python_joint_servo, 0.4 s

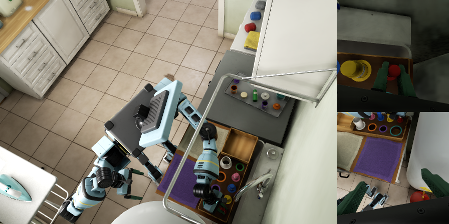R joints 147 75 -61 132 -58 90 -155, 340 -252 317, 42 40 -82, 69 -73 0, 110. L joints 124 -5 -93 57 61 -79 75, 692 -42 91, 57 10 -82, 17 -99 0, 18. Torso joints 363. Base. Camera 800 -235 1596, -43 25 -87, 71 68 -16
right.servo_j([2.565, 1.316, -1.056, 2.310, -1.019, 1.578, -2.703])
right.gripper.move(0.110)
left.servo_j([2.160, -0.085, -1.622, 0.989, 1.064, -1.371, 1.305])
left.gripper.move(0.018)
torso.move(0.363)
base.move(0.000, 0.000, 0.000)

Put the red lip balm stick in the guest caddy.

left.servo_j([2.137, -0.084, -1.629, 0.991, 1.046, -1.357, 1.316])
left.gripper.move(0.015)
